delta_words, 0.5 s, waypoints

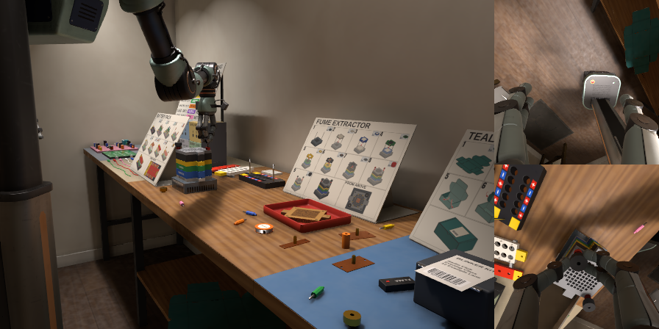R -142 156 1402, 0 100 0, -39 0 -92, 18, tips 0 -17 145, 12 18 146, -12 18 146. L -758 128 1278, 0 100 0, 99 0 -14, 126, tips 0 75 145, 12 -74 147, -12 -74 147. Base. Camera 350, 0 18 98, 100 0 0

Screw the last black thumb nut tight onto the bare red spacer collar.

R down 5 close 14t500512495i500491497m500490496 L right 0 tipaway 0 B500500500
